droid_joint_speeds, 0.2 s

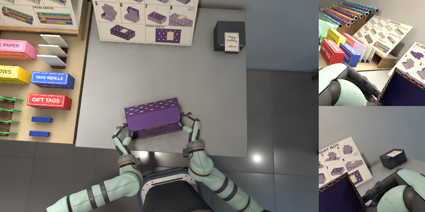R joints 6 14 -34 107 -30 -55 151, 488 -96 907, 75 57 -33, 60 -80 0, 4, tips 12 30 105, 20 49 107, 3 46 105. L joints 44 40 -80 109 120 95 -29, 492 98 908, 76 -56 -33, -60 -80 -1, 5, tips 11 -30 105, 17 -49 107, 4 -47 105. Torso joints 304. Base. Camera 385 2 1745, 18 -4 -98, -21 -98 0

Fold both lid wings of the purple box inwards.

[-0.20, -0.10, 0.03, -0.09, -0.32, 0.25, 0.03, 1.00, 0.000, 0.000, 0.000, 0.000, 0.000, 0.000, 0.000, 0.005, 0.004, -0.13, -0.06, -0.08, -0.08, -0.19, 0.01, 0.09, 1.00, 0.000, 0.000, 0.000, 0.000, 0.000, 0.000, 0.000, 0.000, 0.000, -0.002, 0.000, 0.000, 0.00]
